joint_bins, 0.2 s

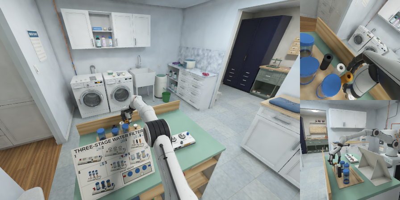R joints -7 58 47 8 49 -47, 888 175 969, 0 1 -100, 87 50 0, 50, tips 21 31 176, 33 102 178, 9 102 178, -14 57 94, -30 55 85. Torso joints 550. Base. Camera 33 139 1644, 86 -18 -48, -20 -98 0

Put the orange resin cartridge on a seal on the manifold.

128 128 128 128 128 128 91 128 129 128 128 126 128 128 127 128 128 128 128 128 128 128 128 128 128 128
